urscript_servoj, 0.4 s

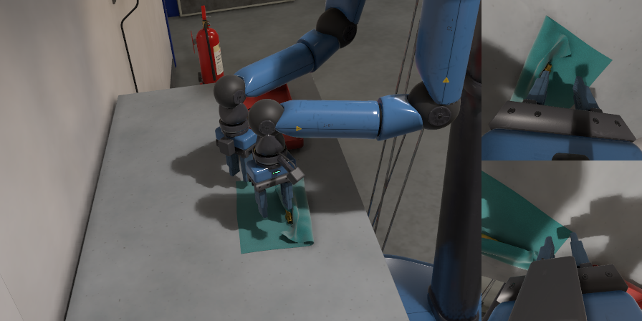R joints -31 17 71 0 -88 -14, 473 21 40, 0 0 -100, 71 -70 0, 34. L joints -5 -5 101 0 -96 -66, 406 187 59, 0 0 -100, 95 32 0, 47. Torso joints 845. Base. Camera 452 1141 847, 1 -82 -57, -99 6 -11
servoj([-0.5414, 0.2997, 1.2308, 0.0038, -1.5290, -0.2484]) # right
rq_move(163) # right
servoj([-0.0869, -0.0830, 1.7632, -0.0011, -1.6797, -1.1599]) # left
rq_move(126) # left
set_torso([0.845])
set_base([0.000, 0.000, 0.0000])

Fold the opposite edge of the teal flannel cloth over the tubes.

servoj([-0.5411, 0.3003, 1.2295, 0.0040, -1.5287, -0.2488]) # right
servoj([0.0162, 0.0319, 1.6016, 0.0007, -1.6371, -0.9800]) # left
rq_move(156) # left
